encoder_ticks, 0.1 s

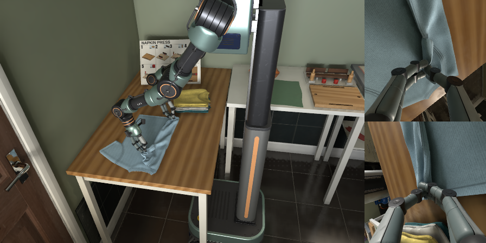R joints 20 -1 38 23 -90 19, 349 -131 814, -48 40 -78, 74 -28 -61, 0, tips 0 -4 145, 12 -5 144, -12 8 146. L joints 27 -10 35 -12 -84 -19, 420 163 820, -35 10 -93, -81 45 36, 0, tips 0 6 145, 12 -2 147, -12 -5 145. Torso joints 931. Base. Camera -28 1102 1740, 20 -77 -60, -98 -21 -5
2273,2034,2486,2310,1029,2260,0,0,-4,145,12,-5,144,-12,8,146,2351,1940,2448,1906,1094,1836,0,0,6,145,12,-2,147,-12,-5,145,931,0,0,2048

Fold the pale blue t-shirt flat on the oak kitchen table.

2282,2038,2464,2321,1036,2262,0,0,6,139,12,-7,143,-12,-2,143,2384,1937,2377,1892,1124,1838,0,0,-19,130,12,19,135,-12,12,136,931,0,0,2048
